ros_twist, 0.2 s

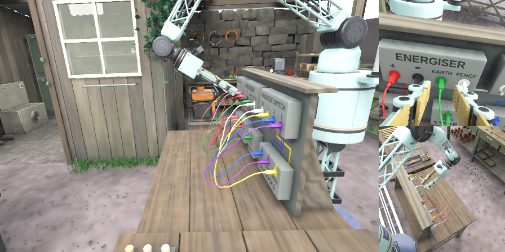R 595 175 340, -84 1 -54, 1 100 0, 44. Camera 757 1141 494, 2 -95 -32, -100 -1 -4

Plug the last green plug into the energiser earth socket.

twist: {linear: {x: 0.213, y: -0.001, z: 0.179}, angular: {x: -0.03, y: -0.57, z: -0.17}}
gripper: {position: 0.044}
